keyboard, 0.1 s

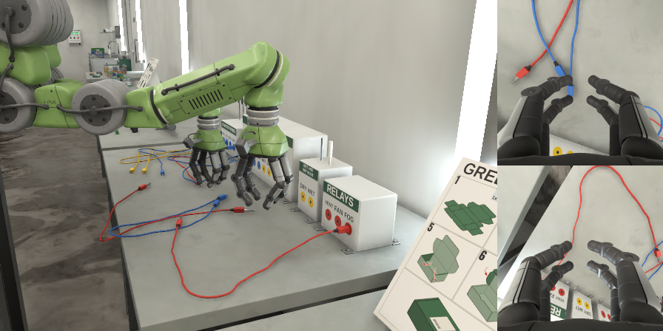R 27 307 797, 0 100 0, -89 0 46, 22, tips 18 -19 147, 18 19 146, -18 19 147, -18 -19 146. L -112 390 1154, -1 100 0, -79 -1 62, 22, tips 18 19 147, 18 -19 147, -18 -19 147, -18 19 147. Base. Camera 454, 0 29 96, 100 0 0

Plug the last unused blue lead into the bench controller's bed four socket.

L> d5 f2 s2
